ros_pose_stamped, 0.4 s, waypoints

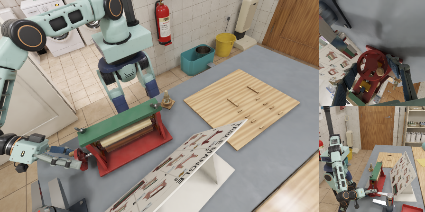R 474 -379 892, 50 70 -50, -74 5 -67, 83. Base. Camera 848 -196 1407, -60 27 -75, 52 85 -11
pose: {position: {x: 0.4739, y: -0.3793, z: 0.8918}, orientation: {x: -0.688, y: 0.527, z: 0.016, w: 0.499}}
gripper: {position: 0.0826}
base: {forward: 0.0000, left: 0.0000, turn_left: 0.000}

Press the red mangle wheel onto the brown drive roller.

pose: {position: {x: 0.4746, y: -0.3708, z: 0.8927}, orientation: {x: -0.688, y: 0.527, z: 0.016, w: 0.499}}
gripper: {position: 0.0729}
base: {forward: 0.0000, left: 0.0002, turn_left: 0.000}
